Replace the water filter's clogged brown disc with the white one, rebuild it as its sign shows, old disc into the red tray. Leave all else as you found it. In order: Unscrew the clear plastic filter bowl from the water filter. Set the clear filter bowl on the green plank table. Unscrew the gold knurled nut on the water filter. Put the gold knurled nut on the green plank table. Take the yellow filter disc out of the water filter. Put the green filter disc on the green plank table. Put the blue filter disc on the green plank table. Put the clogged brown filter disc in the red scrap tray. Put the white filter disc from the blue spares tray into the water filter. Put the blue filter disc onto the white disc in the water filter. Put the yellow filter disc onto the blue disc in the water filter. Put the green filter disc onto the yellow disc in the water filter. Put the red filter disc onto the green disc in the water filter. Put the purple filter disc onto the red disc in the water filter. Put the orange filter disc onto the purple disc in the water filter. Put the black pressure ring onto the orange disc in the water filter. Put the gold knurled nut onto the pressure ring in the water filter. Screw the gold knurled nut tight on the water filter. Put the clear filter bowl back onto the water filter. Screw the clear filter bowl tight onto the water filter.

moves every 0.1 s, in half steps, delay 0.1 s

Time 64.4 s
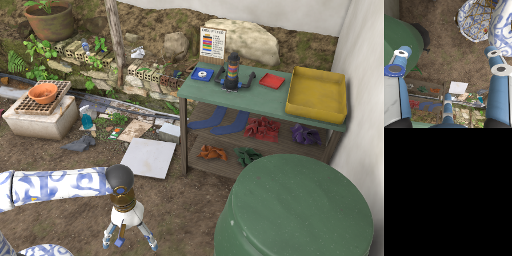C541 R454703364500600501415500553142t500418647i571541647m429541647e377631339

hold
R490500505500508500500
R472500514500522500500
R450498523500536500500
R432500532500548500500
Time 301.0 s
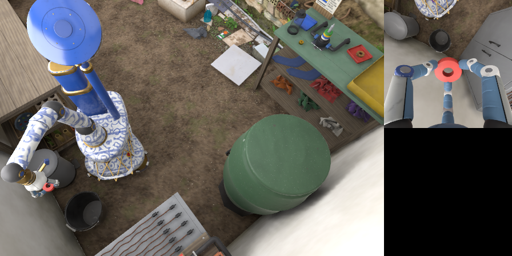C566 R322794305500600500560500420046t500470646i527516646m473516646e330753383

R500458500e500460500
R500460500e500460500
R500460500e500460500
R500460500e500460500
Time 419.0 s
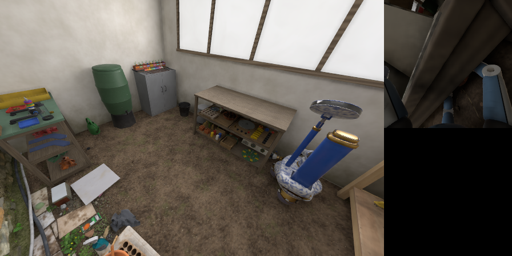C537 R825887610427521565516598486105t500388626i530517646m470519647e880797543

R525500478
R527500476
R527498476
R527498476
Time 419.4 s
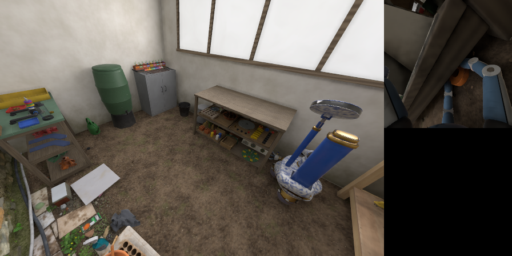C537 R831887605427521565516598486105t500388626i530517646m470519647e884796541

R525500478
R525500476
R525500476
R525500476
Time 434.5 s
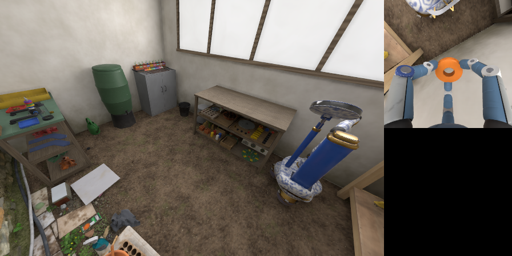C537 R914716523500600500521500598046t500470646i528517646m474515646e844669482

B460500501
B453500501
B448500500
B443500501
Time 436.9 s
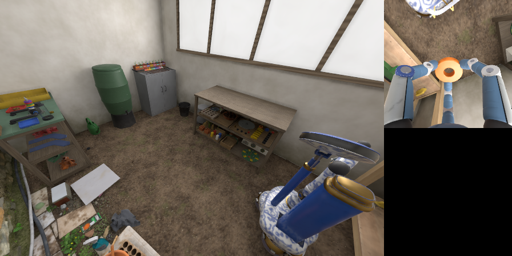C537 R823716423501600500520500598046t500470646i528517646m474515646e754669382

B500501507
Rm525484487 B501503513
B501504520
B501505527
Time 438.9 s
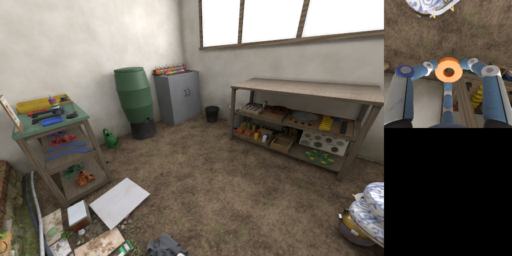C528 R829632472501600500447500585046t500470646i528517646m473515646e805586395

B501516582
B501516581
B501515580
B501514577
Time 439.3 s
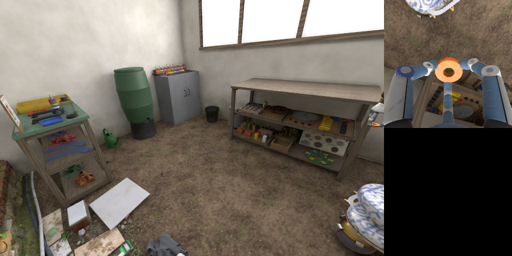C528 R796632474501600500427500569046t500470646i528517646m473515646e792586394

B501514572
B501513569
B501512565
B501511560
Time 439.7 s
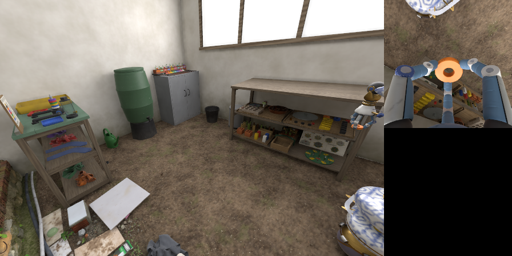C528 R768632469501600500414500551046t500470646i528517646m473515646e782586390

B501511555
B501510549
B501508544
B501507538
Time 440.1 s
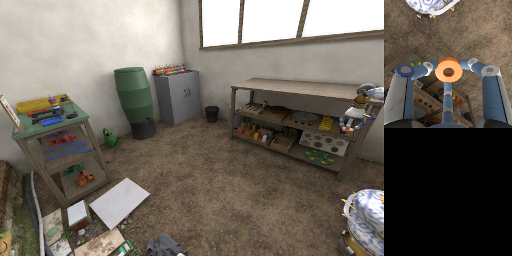C528 R748632462500600500407500537046t500470646i528517646m473515646e775586387

B501506531
B501505525
B500503518
B500502510
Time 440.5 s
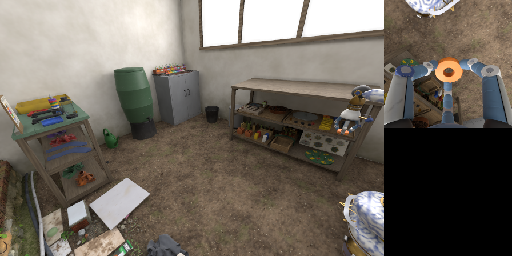C528 R737632457500600501404500528046t500470646i528517646m473515646e771586384

hold
B502500501
B503500500
B505500500
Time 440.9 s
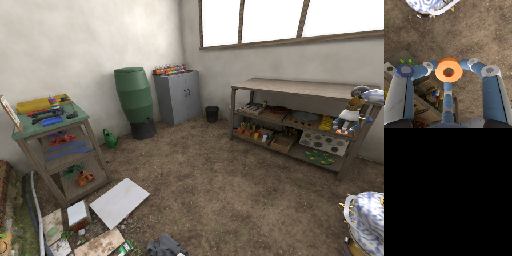C528 R736632456500600501404500527046t500470646i528517646m473515646e771586384

B508500500
B510500500
B512500500
B514500500
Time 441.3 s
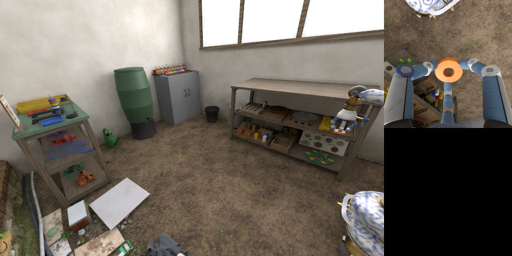C528 R733632459500600500404500527046t500470646i528517646m473515646e768586387

B516500500
B518500500
B520500500
Rt500521491i474484488m526485487 B523500499
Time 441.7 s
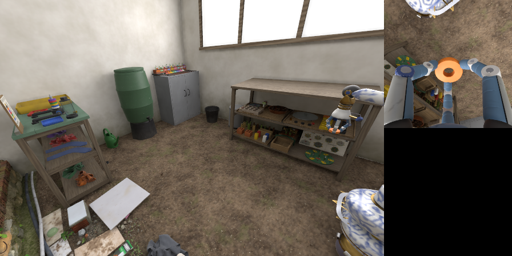C528 R728632464500600501404500527046t500470646i528517646m473515646e762586393

B525500499
B526500500
B528500500
B530500500
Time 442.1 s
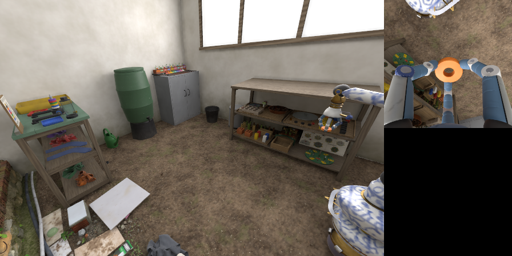C528 R721632472500600501404500527046t500470646i528516646m474515646e754586401

B532500500
B534500500
B536500499
B537500499
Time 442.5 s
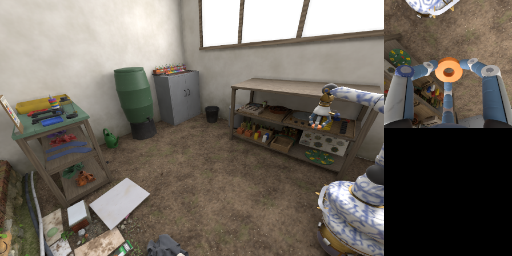C528 R711632482500600500404500527046t500470646i528516646m474515646e744586412

B539500500
B540500500
B542500500
B544500500
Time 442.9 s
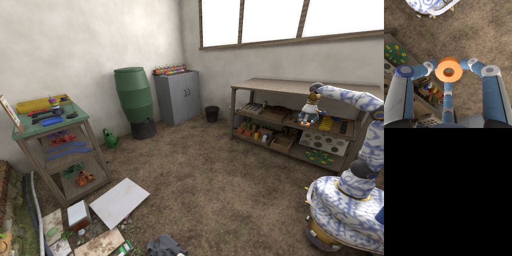C528 R699632495500600500404500528046t500470646i528516646m474515646e732586424

B546500499
B547500499
B548500500
B549500500
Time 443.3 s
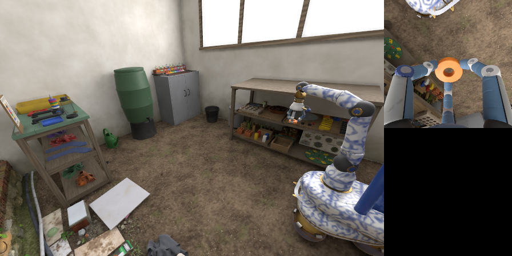C528 R685632509500600501404500528046t500470646i528516646m474515646e718586439

B550500499
B551500499
B553500500
B553500500
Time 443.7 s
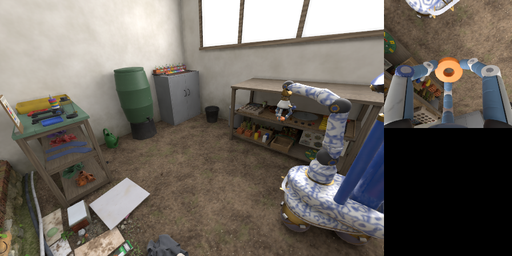C528 R670632525500600500404500528046t500470646i528516646m474515646e702586455

B555500499
B555500499
B556500500
B556500500
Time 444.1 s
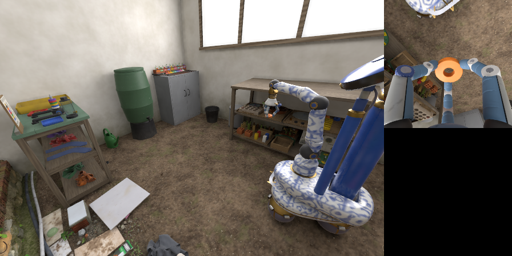C528 R653632542500600500404500528046t500470646i528516646m474515646e686586472

B558500499
B558500499
B558500500
B559500500
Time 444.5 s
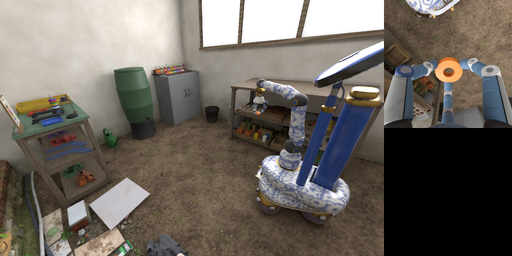C528 R636632561500600500404500528046t500470646i528516646m474515646e668586491

B559500499
B559500499
B559500500
B560500500
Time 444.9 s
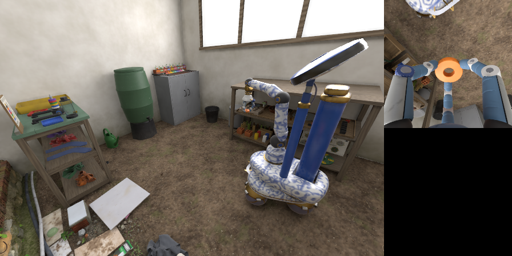C528 R618632579500600500404500528046t500470646i528516646m474515646e650586509

B560500499
B560500499
B559500500
B558500500
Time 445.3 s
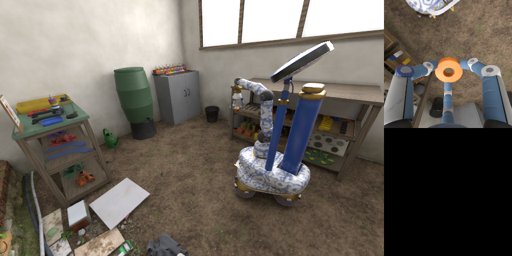C528 R600632599500600500404500529046t500470646i528516646m474515646e632586528

B559500499
B559500499
B558500500
B557500500
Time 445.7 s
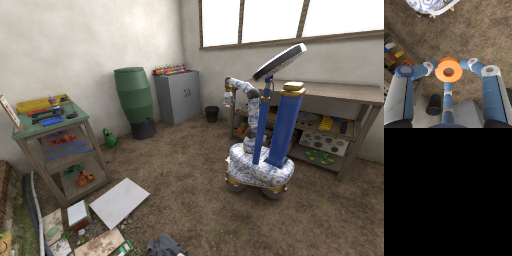C528 R583632617500600500404500529046t500470646i528516646m474515646e614586547

B556500499
B556500499
B555500500
B555500500
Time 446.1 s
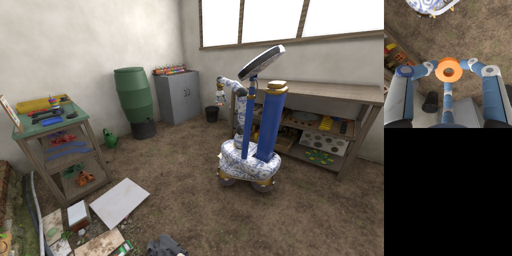C528 R563632637500600500404500529046t500470646i528516646m474515646e597586565

B553500500
B553500499
B552500499
B550500500
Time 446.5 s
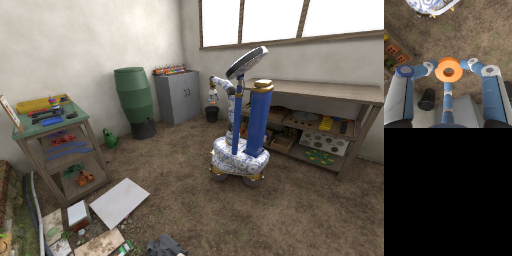C528 R550632652500600500404500529046t500470646i528516646m474515646e582586581

B549500500
B548500499
B546500499
B545500500
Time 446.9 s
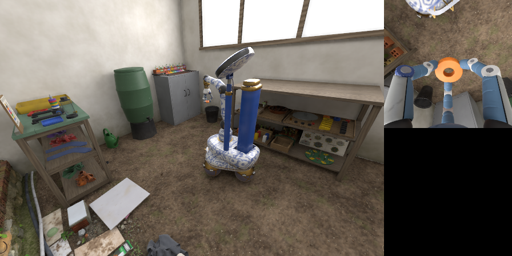C528 R535632668500600500404500529046t500470646i528516646m474515646e567586597

B543500500
B542500500
B540500500
Ri473485487m525484487 B539499500
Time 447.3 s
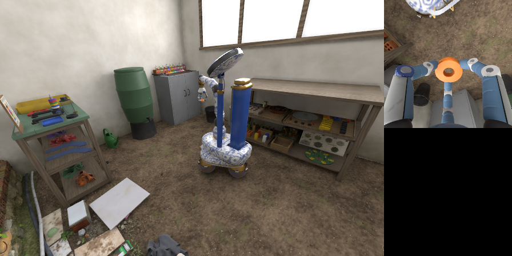C528 R521632683500600500404500529046t500470646i528516646m474515646e555586610

B537499499
B535500499
B534501500
B532500500
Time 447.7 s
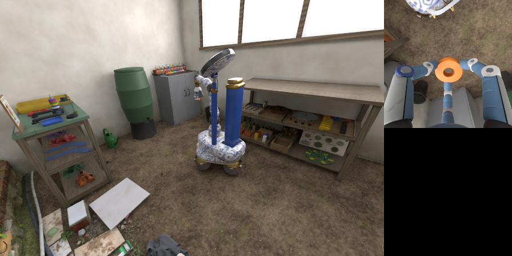C528 R512632693500600500404500529046t500470646i528517646m473515646e544586622

B530500500
B528500500
B526500500
B524500499
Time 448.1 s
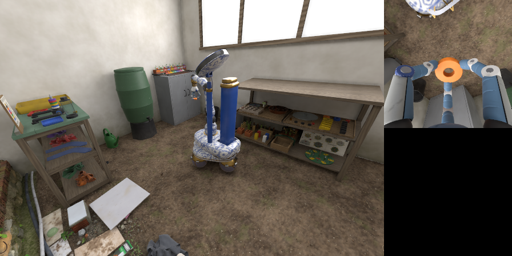C528 R503632702500600500404500529046t500470646i528517646m473515646e535586631

B523500499
B520500500
B518500500
B516500500
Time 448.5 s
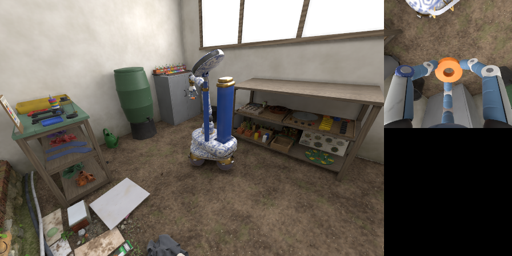C528 R496632709500600500404500529046t500470646i528517646m473515646e529586637

B514500500
B511500500
B509500500
B507500500
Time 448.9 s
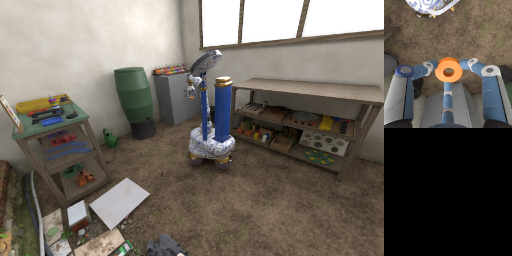C528 R493632714500600500404500529046t500470646i528517646m473515646e526586641

B506500500
hold
B502500501
B502499504
